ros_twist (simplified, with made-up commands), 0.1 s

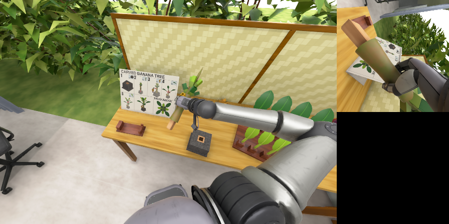R 489 -211 287, 53 -28 -80, 67 72 19, 27, tips 13 19 104, 18 58 105, 3 59 105, -10 60 102. Base. Camera 123 -24 743, 59 -18 -79, -29 -96 0

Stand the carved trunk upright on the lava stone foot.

twist: {linear: {x: -0.073, y: -0.080, z: 0.000}, angular: {x: -0.38, y: -0.52, z: 0.39}}
gripper: {position: 0.013}
thumb: {thumb_x: 0.000, thumb_y: 0.000, thumb_z: 0.000}
index: {index_x: 0.000, index_y: 0.000, index_z: 0.000}
middle: {middle_x: 0.000, middle_y: 0.000, middle_z: 0.000}
ring: {ring_x: 0.000, ring_y: 0.000, ring_z: 0.000}
cmd_vel: {linear: {x: 0.000, y: 0.000}, angular: {z: 0.00}}
